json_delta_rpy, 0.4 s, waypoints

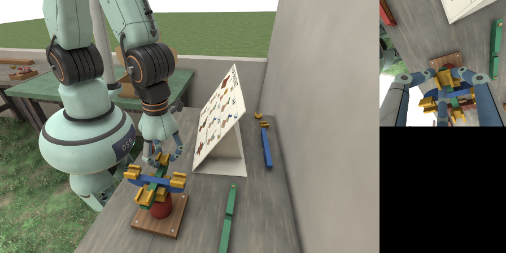R 304 -142 164, -1 1 -100, 68 -73 -1, 34, tips 0 -25 147, 21 12 146, -22 12 146. Base. Camera 477 -486 527, -22 79 -57, 97 25 -3

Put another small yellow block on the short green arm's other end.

{"arm": {"position": {"x": 0.0, "y": 0.0, "z": -1.0}, "grip": 0.26, "thumb": {"thumb_x": 0.0, "thumb_y": -2.4, "thumb_z": 0.0}, "index": {"index_x": 2.1, "index_y": 1.5, "index_z": 0.0}, "middle": {"middle_x": -2.2, "middle_y": 1.6, "middle_z": 0.0}}, "base": {"forward": 0.0, "left": -0.1, "turn_left": 0.0}}
